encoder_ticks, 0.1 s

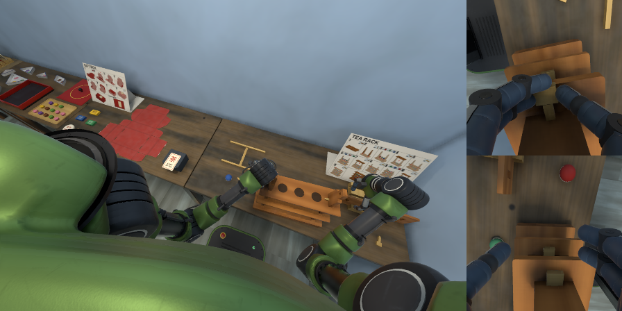R joints 31 4 121 19 -93 141, 455 -425 1040, -5 -13 -99, -98 -20 8, 66, tips 0 -42 145, 12 40 146, -12 41 146. L joints -40 -2 121 -16 -83 -157, 409 -18 1002, -2 0 -100, 97 -23 -2, 11, tips 0 20 145, 12 -2 144, -12 -15 147. Torso joints 730. Base. Camera 97 21 1720, 48 17 -86, 33 -94 0
2398,2094,3426,2264,986,3656,66,0,-42,145,12,40,146,-12,41,146,1591,2026,3420,1863,1103,267,11,0,20,145,12,-2,144,-12,-15,147,730,0,0,2048

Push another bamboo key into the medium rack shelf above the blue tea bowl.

2398,2094,3426,2264,985,3656,66,0,-42,145,12,41,146,-12,42,146,1591,2025,3420,1863,1104,268,0,0,15,143,12,-2,144,-12,-5,143,730,0,0,2048
